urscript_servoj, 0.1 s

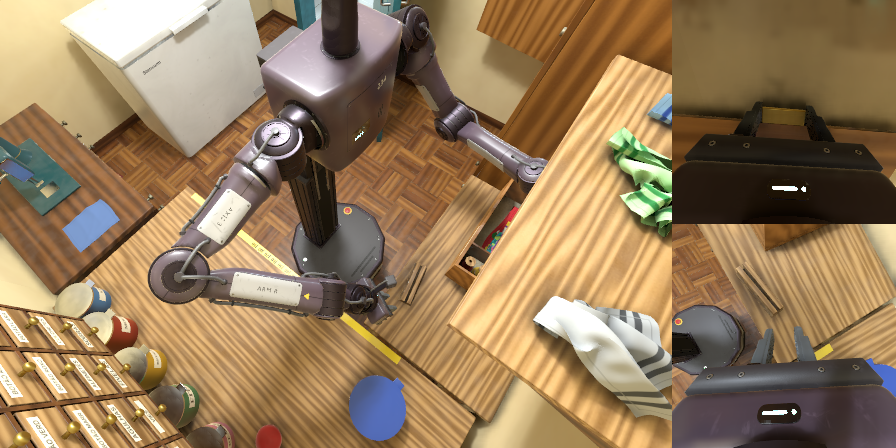R joints 88 86 -119 122 -30 -4 48, 418 -257 981, 37 41 -83, 89 -42 18, 29. L joints 37 10 -24 77 15 -27 17, 803 167 1219, 100 2 -5, 2 -100 0, 60. Torso joints 862. Base. Camera 432 -456 1879, -29 30 -91, 78 63 -4
servoj([1.5287, 1.5093, -2.0842, 2.1220, -0.5259, -0.0755, 0.8318]) # right
rq_move(188) # right
servoj([0.6410, 0.1773, -0.4263, 1.3503, 0.2634, -0.4649, 0.2891]) # left
rq_move(116) # left
set_torso([0.862])
set_base([0.000, 0.000, 0.0000])

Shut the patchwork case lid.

servoj([1.5286, 1.5109, -2.0843, 2.1222, -0.5257, -0.0747, 0.8306]) # right
servoj([0.6100, 0.1838, -0.4346, 1.4075, 0.2935, -0.4940, 0.2713]) # left
rq_move(123) # left
